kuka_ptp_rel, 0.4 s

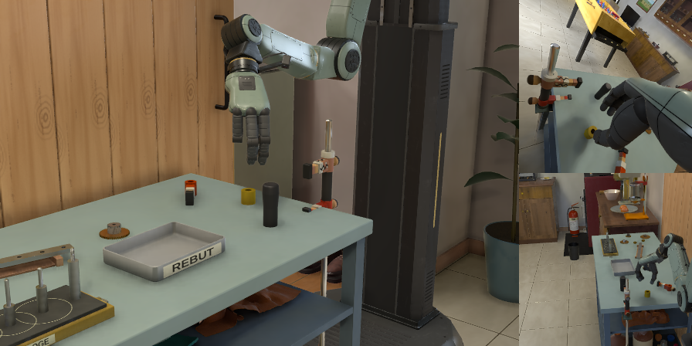R joints 3 12 98 27 -85 -46, 607 78 110, 0 0 -100, 68 73 0, 43, tips 20 25 148, 31 87 150, 8 87 150, -14 48 79. Torso joints 732. Camera 1701 1033 482, -73 -63 -28, -65 76 1

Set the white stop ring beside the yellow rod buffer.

PTP_REL {A1 -5.28, A2 -0.34, A3 12.27, A4 1.93, A5 -11.99, A6 2.44}
GRIP(43.4)
